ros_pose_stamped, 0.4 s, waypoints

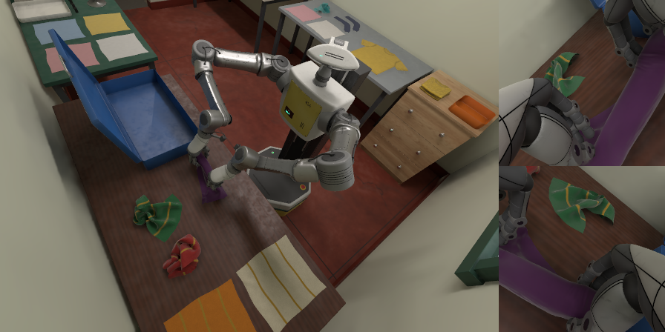R 637 -78 848, -19 3 -98, 98 7 -18, 27, tips 15 29 134, 26 76 136, 7 69 134, -11 46 60. L 643 73 847, 0 0 -100, -96 28 0, 5, tips 17 -40 134, 26 -61 136, 7 -61 135, -11 -43 71. Base. Camera 905 474 1776, -40 -36 -84, -81 58 14
right_pose: {position: {x: 0.6372, y: -0.0779, z: 0.8476}, orientation: {x: -0.681, y: -0.726, z: 0.054, w: 0.077}}
right_gripper: {position: 0.0268}
right_thumb: {thumb_x: 0.0151, thumb_y: 0.0294, thumb_z: 0.1343}
right_index: {index_x: 0.0262, index_y: 0.0757, index_z: 0.1357}
right_middle: {middle_x: 0.0067, middle_y: 0.0691, middle_z: 0.1341}
right_ring: {ring_x: -0.0108, ring_y: 0.0464, ring_z: 0.0600}
left_pose: {position: {x: 0.6430, y: 0.0728, z: 0.8468}, orientation: {x: -0.600, y: 0.800, z: -0.001, w: 0.001}}
left_gripper: {position: 0.0047}
left_thumb: {thumb_x: 0.0168, thumb_y: -0.0400, thumb_z: 0.1342}
left_index: {index_x: 0.0258, index_y: -0.0610, index_z: 0.1356}
left_middle: {middle_x: 0.0069, middle_y: -0.0610, middle_z: 0.1352}
left_ring: {ring_x: -0.0106, ring_y: -0.0434, ring_z: 0.0714}
base: {forward: 0.0000, left: 0.0000, turn_left: 0.000}

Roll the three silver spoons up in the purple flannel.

right_pose: {position: {x: 0.6371, y: -0.0778, z: 0.8479}, orientation: {x: -0.681, y: -0.727, z: 0.054, w: 0.077}}
right_gripper: {position: 0.0115}
right_thumb: {thumb_x: 0.0161, thumb_y: 0.0384, thumb_z: 0.1323}
right_index: {index_x: 0.0254, index_y: 0.0669, index_z: 0.1341}
right_middle: {middle_x: 0.0067, middle_y: 0.0683, middle_z: 0.1341}
right_ring: {ring_x: -0.0107, ring_y: 0.0465, ring_z: 0.0599}
left_pose: {position: {x: 0.6370, y: 0.0688, z: 0.8398}, orientation: {x: -0.601, y: 0.799, z: -0.007, w: 0.004}}
left_gripper: {position: 0.0274}
left_thumb: {thumb_x: 0.0144, thumb_y: -0.0275, thumb_z: 0.1344}
left_index: {index_x: 0.0258, index_y: -0.0732, index_z: 0.1355}
left_middle: {middle_x: 0.0069, middle_y: -0.0742, middle_z: 0.1353}
left_ring: {ring_x: -0.0106, ring_y: -0.0434, ring_z: 0.0716}
